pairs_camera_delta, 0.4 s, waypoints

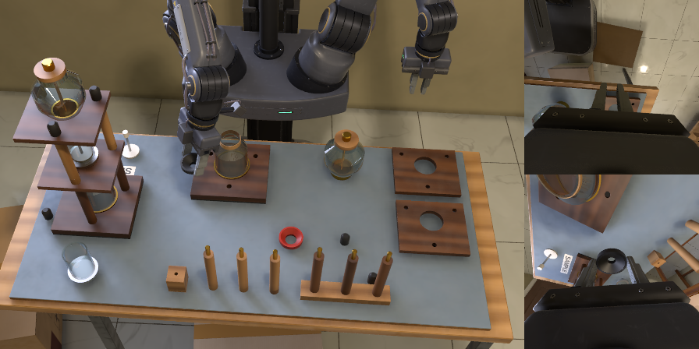R -158 -31 1385, -22 69 69, 50 69 -53, 55. L 403 -223 1570, 0 60 80, 100 5 -5, 18. Base. Camera 1280, 0 -60 -80

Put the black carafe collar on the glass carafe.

R: position x=+54 y=-64 z=+38 rotation rx=+0.2 ry=-3.2 rz=-4.1 grip=-10 | L: position x=+0 y=+0 z=+0 | base forward=+0 left=+0 turn_left=+0.0
